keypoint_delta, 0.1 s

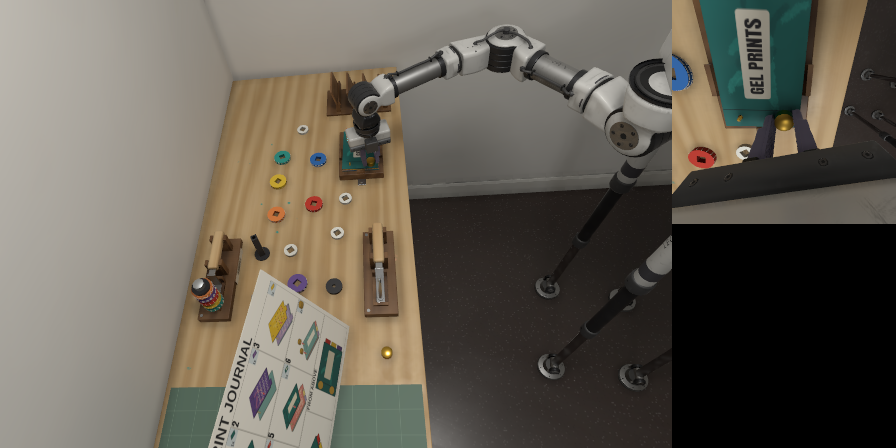R -13 954 844, 1 100 1, 98 -2 22, 25. Base. Camera 1008, -10 83 55, 99 12 0

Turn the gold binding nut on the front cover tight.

R500500500514499519485500481 B500500500
